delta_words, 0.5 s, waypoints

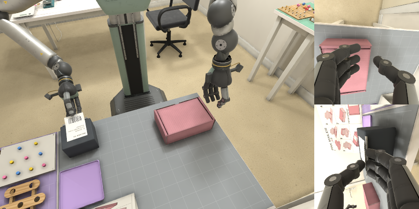R -367 600 456, 36 28 -89, -11 96 25, 1, tips 0 -12 145, 23 7 147, 0 6 147, -23 7 147. L 217 532 459, 7 98 -20, 34 -21 -92, 24, tips 0 22 145, 23 -20 147, 0 -20 146, -23 -21 147. Base. Camera 686, -2 77 64, 100 2 0

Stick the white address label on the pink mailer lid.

R right 0 close 1t500507498i500496499m500496498r500496499 L right 0 open 1t500500500i500500500m500500500r500500500 B500500500
